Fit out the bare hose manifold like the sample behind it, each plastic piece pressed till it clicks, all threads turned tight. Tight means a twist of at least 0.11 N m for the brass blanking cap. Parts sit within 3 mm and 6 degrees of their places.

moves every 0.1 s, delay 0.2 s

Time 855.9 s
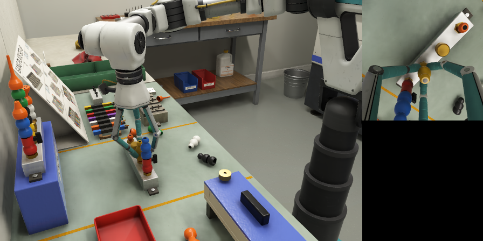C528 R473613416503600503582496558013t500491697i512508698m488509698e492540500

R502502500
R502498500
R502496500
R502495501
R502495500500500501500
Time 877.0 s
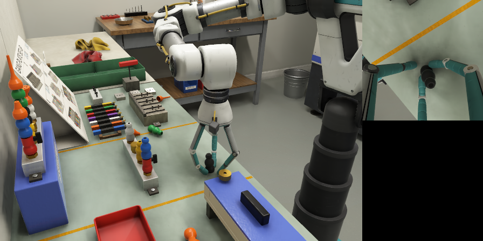C528 R521626415500600500420500560027t500480699i518510699m483510699e493547500

Ri503502500
Rt500498501i503502501m496502501
Ri503502501m496502501
R500497501i502502501
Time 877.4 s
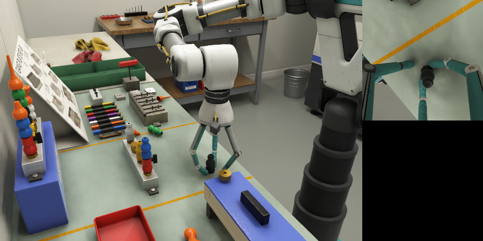C528 R521626415500600500420500560034t500476699i520511699m481511699e493547499

R499495502
R497492503
R495491504m501500500
R496493503i499500500m501499500
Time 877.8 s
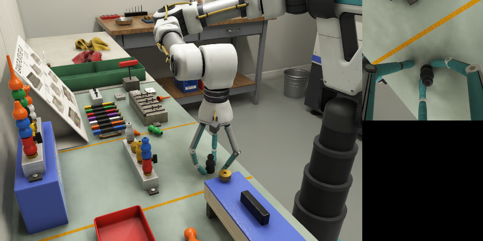C528 R520625416500600500420500560038t500476700i522513700m477513700e493547500

hold
Ri499499500
hold
hold
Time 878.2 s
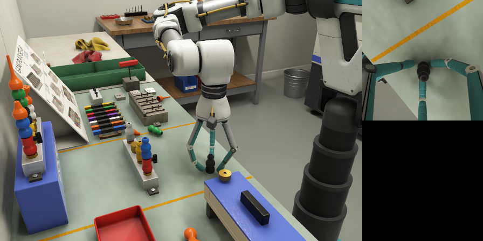C528 R519623417500600500420500560036t500476700i521512700m478512700e493546501

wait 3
R501499500
hold
hold
R500499499
R499499498t500504500i497498500m503499500
Rt500509500i492495500m508496500
Rt500513500i489494500m511494500
Rt500507500i490495500m511494500
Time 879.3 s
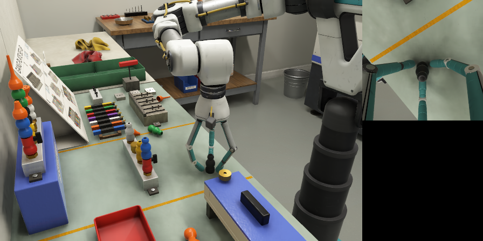C528 R519623417500600500420500560029t500480700i518510700m481511700e493546501

Rt500508498i491495497m509495497
Rt500507497i492495496m509494496
R501498500t500508496i491495495m509494495
R500490500500499500500i490494495m510493495
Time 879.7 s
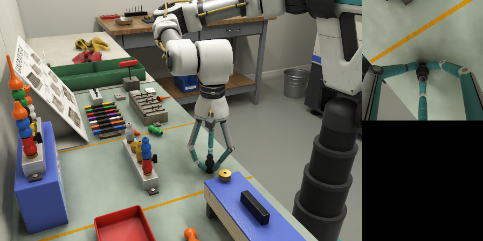C528 R518623416500600500420500560016t500486700i512507700m487508700e493546501

R495479500t500509497i489493495m512492495
R482468499500497501500t500510497i488493495m513492495
R467461499500496500500t500511496i487492494m514491494
R454459499500494500500t500512496i485491494m516490493
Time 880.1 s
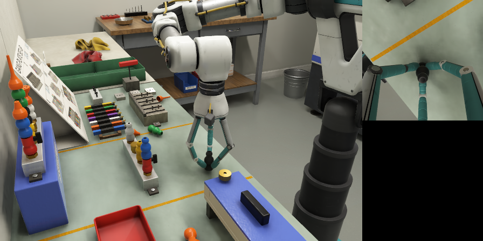C528 R517619416500600500420500560015t500487699i512507699m487508699e493543502

R447459499500494500500t500513496i484491494m517489493
R444461499500494500500t500514495i483490493m518489492
R442463499500494501500t500515495i481489492m519488492
R440465499500494501500t500516494i480488491m521487490
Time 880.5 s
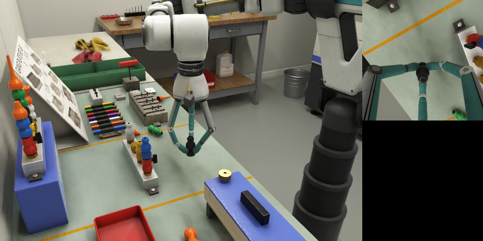C528 R501607416500600500416500555015t500487698i511507699m487508699e492537505

R440469499501494501500i479487490m522486490
R445475499500495500500t500517494i478487490m523486490
R453482499500495500500
R467492499500496500500
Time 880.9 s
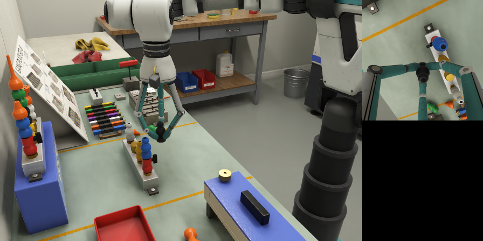C528 R483597416500600500413500549014t500487698i511506699m488508699e491531504

R480500500500497501500
R490503500
hold
R500501500
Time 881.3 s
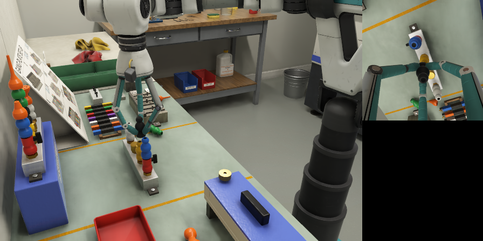C528 R474596416500600500411500546014t500487698i511506699m488508699e491531503

hold
hold
hold
R502505499500500501500
R502512498499500502500
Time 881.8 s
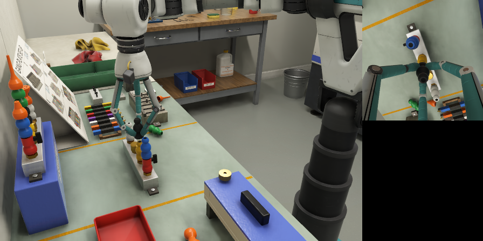C528 R473596417500600500411500546014t500487698i511506699m488508699e491531503

R502515499
R502515499
R502513499m522485489
R502512499
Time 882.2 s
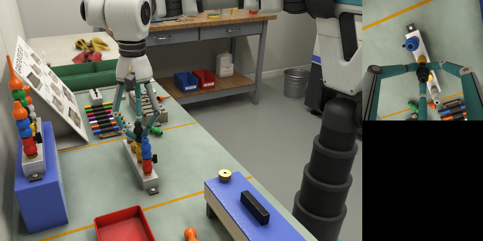C528 R473600416498600499411499546014t500487698i511506699m488508699e491532504

R502512499
R501511500
R501514500t500519493i475486488m526484488
R501515500t500522492i472484486m529482486
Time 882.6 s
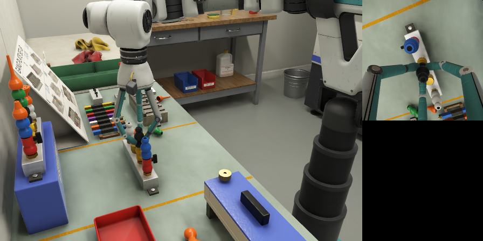C528 R473603416498600499411499546014t500487698i511506698m488507698e492534504

R501515500t500525490i469482484m532481485
hold
hold
R500508500
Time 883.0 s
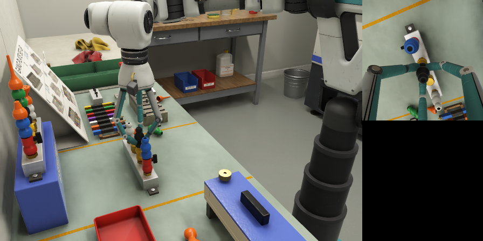C528 R474603416498600498411499546013t500488698i510507698m487508698e492534504

R500502500
R500499500
R501496500
hold
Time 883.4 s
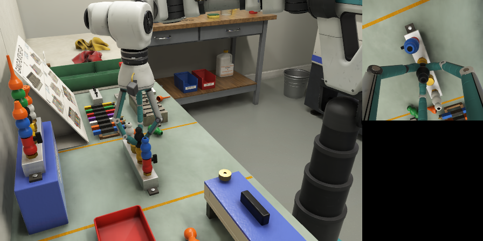C528 R474603416498600499411499546013t500488698i510507698m487508698e492534504

hold
Rt500521492i473484487m528483487
Rt500523490i471483485m531482485
Rt500525490i469482484m532481484
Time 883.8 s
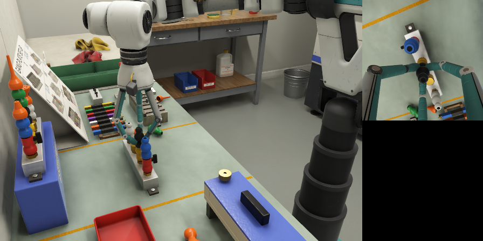C528 R473603416498600499411499546013t500488698i510507698m487507698e492534504

hold
Rt500519493i476486489m524486489
Rt500506498i492495497m509495497
Rt500499500i501500500m499500500
Rt500499500i501501500m499501500
Rt500499500i501501500m499501500
Rt500499500i501501500m499501500
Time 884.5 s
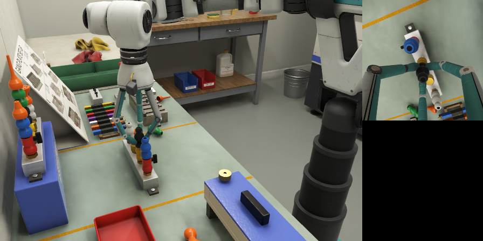C528 R473603416498600499411499546017t500486698i512507699m486508699e492533504

Rt500495500i506503500m495503500
Rt500491500i508505500m493504500
Ri507504500
Rt500496501m498501501
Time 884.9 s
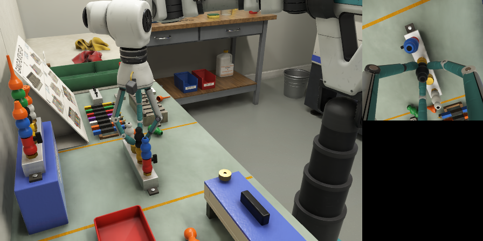C528 R473602416498600499411499546029t500480699i517510699m481511699e492533504

R502497500
R502487500i500500501
R502472499e499487501
R501452499e498477499
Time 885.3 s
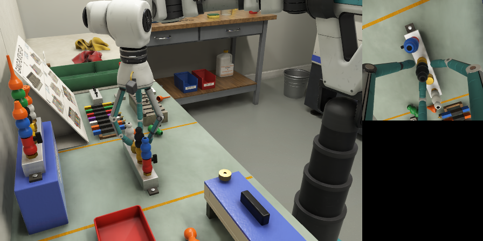C528 R473602416498600499411499546036t500476700i521513699m479512700e492533504

R503438497501499500500
R510445484503498498500
R519464467505496496500
R527491450507495495500
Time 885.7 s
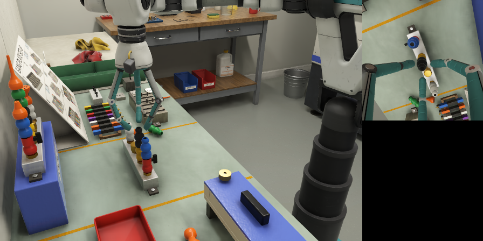C528 R474586415498600499411499545036t500476700i521512700m479512700e491526502

R533511439507494495500
R536525435507494495500
R538532435506494494500
R538536435506495494500
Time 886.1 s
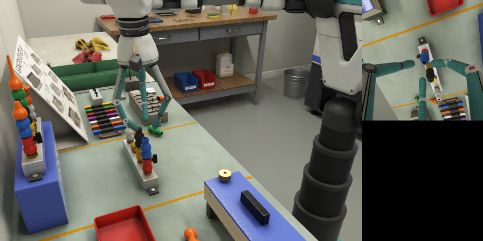C528 R482586399504600507408501540036t500476700i521512700m479512700e490525482

R537538436506495494500
R536540437506495495500
R535541439505495495500
R531538446505495495500
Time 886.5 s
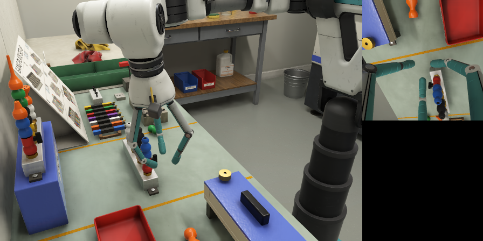C528 R494598380511598514407505535036t500476700i521512700m479512700e495531458

R526534455504496496500
R519528468503497497500
R513521479502497498500
R508514489
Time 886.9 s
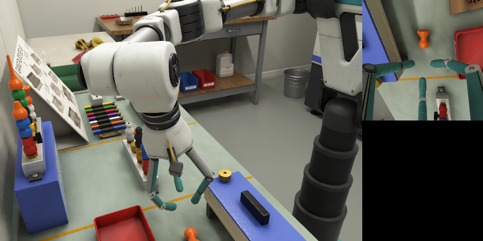C528 R502609365515597520405508531036t500476700i521512700m479512700e504535439

R504506495500499499500
hold
hold
hold
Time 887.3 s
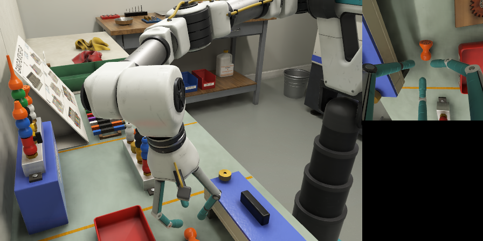C528 R504613362516596521405510530036t500476700i521512700m479512700e506537435

hold
R502508500
R502516499500501500500
R502522500
R502522499
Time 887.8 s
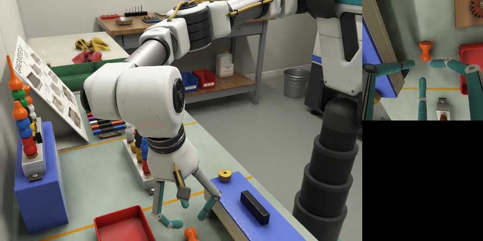C528 R504614362516596521405510530036t500476700i521512700m479512700e507538435

R502519500
R502515500t500503500i497498500m503498500
R501511500t500505500i495497500m505497500
R501507500t500505500i495497500
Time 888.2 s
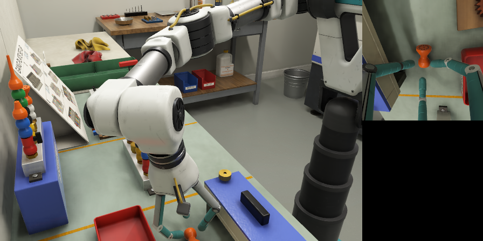C528 R504621362517596521405510531035t500477700i520512700m479512700e508541434

Rt500502499i497498499m503498499
Rt500503499i496497499m504498499
R501501500
Rt500503500
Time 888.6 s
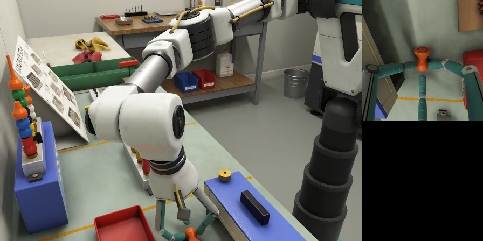C528 R504623362517596521405510530024t500480699i516510699m485509699e508542434

hold
R501500500500500501500
R500500500500500503500
R499500500499500507500
R498499500498500511500
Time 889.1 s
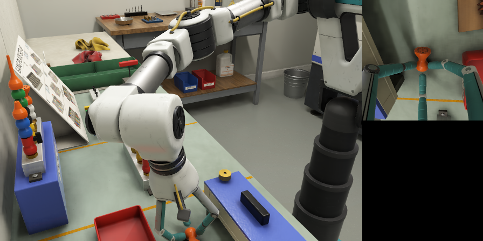C528 R504623362517596521405510530022t500481699i515510699m487508699e508542434

R496499499497501515500
R495499499497501515500
R496500499497500513500
R496502502496500509500i499497499
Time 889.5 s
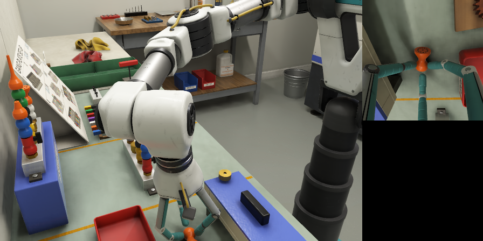C528 R502623362506598519405500531022t500480700i514509700m487508699e506540436

R497503505495500504500
R497503508494500501500
R498503510494500500500
R498504511494500499500
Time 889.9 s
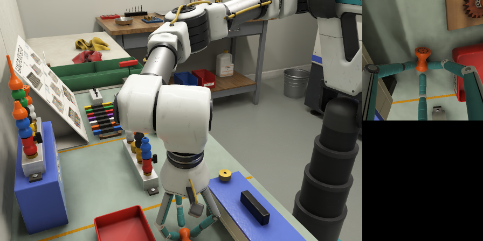C528 R501623362497599515405493531022t500480699i515509699m487508699e503540441

R498505511494501499500
R498505511494501499500
R497506511494501499500
R499504509494500499500
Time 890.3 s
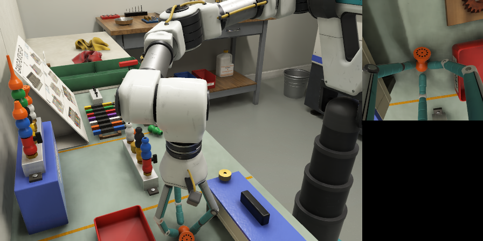C528 R500623364498600508405496531023t500479700i515509699m487508699e500541448

R500504509495500499500
R500503507496500499500
R500502507t500503499i498497499
Rt500501500i499499500
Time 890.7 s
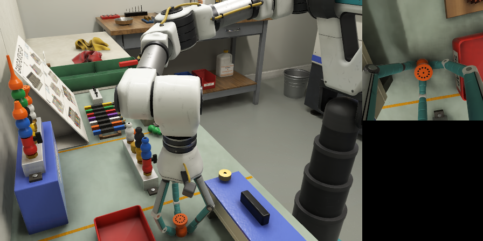C528 R499625367499600501405499532023t500480700i516510699m487508699e497543455

Rt500499500i501500500
Rt500498500i501500500m499501500
Rt500497500i502501500m498501500
Rt500497500i502501500m497502500
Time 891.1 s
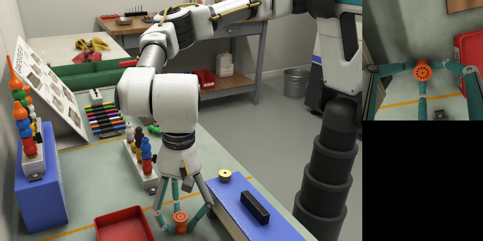C528 R499625368500600500405500532024t500480700i517511699m487508699e497543457

Rt500495500i504502500m496502500
Rt500495500i505503500
hold
Rt500497501i504502501
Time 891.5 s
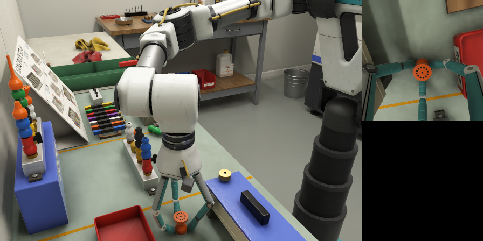C528 R499626368500600500405500532031t500476699i519511699m483510699e497543457

hold
R502496498
R502492496
R503489493
R503487492t500502500i499499500m498501501
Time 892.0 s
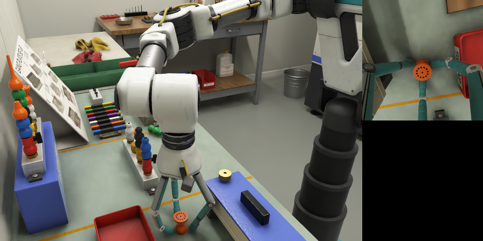C528 R499625368500600500405500532037t500473700i523514700m482510699e497543456

Ri498499500m497502501
R502494496t500503499
Ri499499500
hold
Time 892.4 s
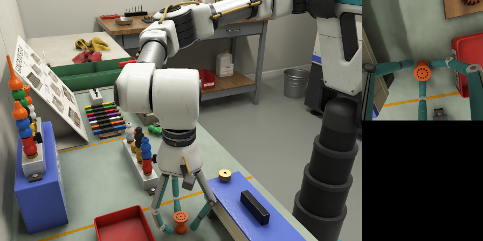C528 R499622366500600500405500532037t500474700i522513700m480512700e497541455

hold
Rt500502501i497498500m503498500
Rt500504501i495497500m505497500
Rt500505500
Rt500506500i495497500m505497500
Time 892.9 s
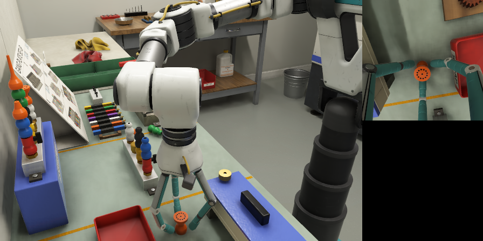C528 R500622366500600500405500532031t500478700i519511700m482511700e497541454

Rt500506500i495497500m505497500
Rt500506500i495497500m505497500
Rt500506500i495497500m505497500
Rt500506500i495497500m505497500
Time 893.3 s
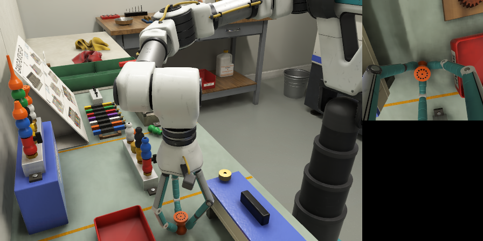C528 R500622366500600500405500532016t500485700i513507700m488507700e497541454

Rt500501500i495497500m501499500
Rt500505498i494496498m506496498
Rt500512495i486492493m514491493
Rt500519492i479488489m523487489
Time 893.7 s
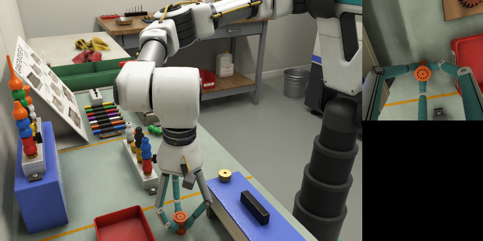C528 R500622366500600500405500532011t500488700i510506701m489506700e497541454

R502498500i478487489m524486489
R501488500
R501476501m523486489
R499457504
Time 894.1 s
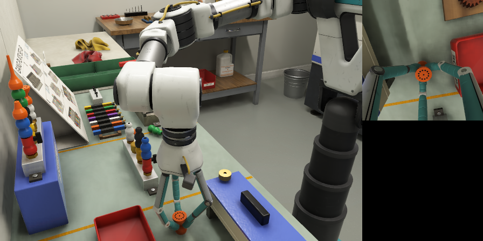C528 R500622366500600500405500532008t500490699i509506699m491506700e497541455

R497443509t500516494
R492436517
R489435525
R484439534
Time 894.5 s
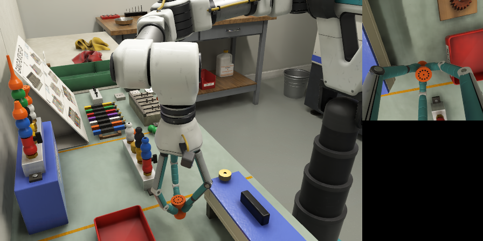C528 R498607368500600500405500532008t500490699i509506699m491506699e495534457

R480444542
R477451549
R475458554
R473466558
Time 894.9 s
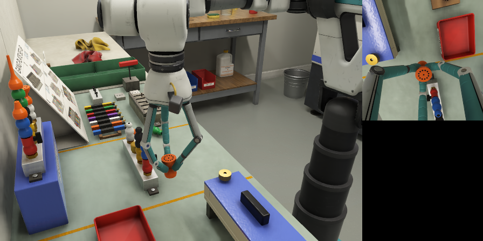C528 R493589380500600500405500532008t500490699i509506699m491506699e491525469

R471472560
R470479562
R470484563i477487489
R470490564
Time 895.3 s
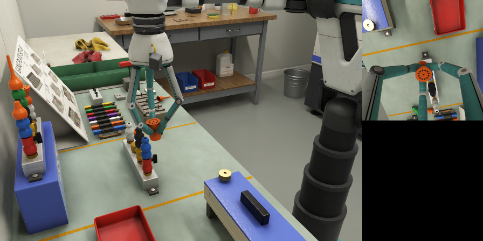C528 R484580398500600500405500532008t500490699i509506699m491506699e490521486

R469495565
R469502565
R470509564
R471519561
